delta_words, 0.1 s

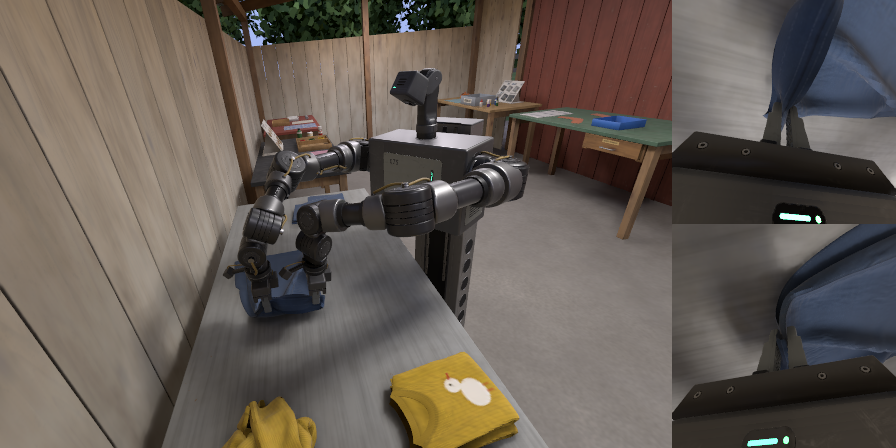R -258 615 720, -2 99 10, -19 -10 98, 11. L -116 613 737, -11 98 15, -18 -17 97, 8. Base. Camera 680, -4 45 89, 100 9 0

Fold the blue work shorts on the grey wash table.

R left 1 up 22 away 13 tipaway 0 close 5 L left 2 up 22 away 15 tipaway 0 close 3 B500500500
